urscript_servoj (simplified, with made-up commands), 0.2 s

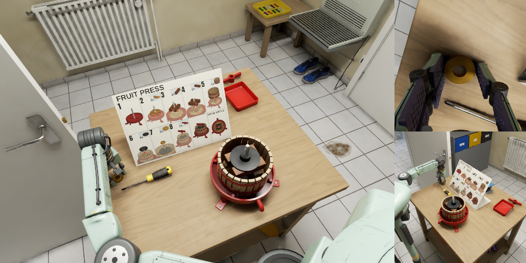R joints -37 93 86 69 -92 -95 -30, 857 29 20, 0 0 -100, -3 -100 0, 43. Torso joints 589. Base. Camera 312 127 857, 42 -44 -80, -76 -65 -4
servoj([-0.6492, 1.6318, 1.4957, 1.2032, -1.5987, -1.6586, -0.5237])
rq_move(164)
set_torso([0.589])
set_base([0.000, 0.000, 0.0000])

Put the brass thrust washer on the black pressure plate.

servoj([-0.6495, 1.6326, 1.4949, 1.2043, -1.5989, -1.6589, -0.5247])
rq_move(187)
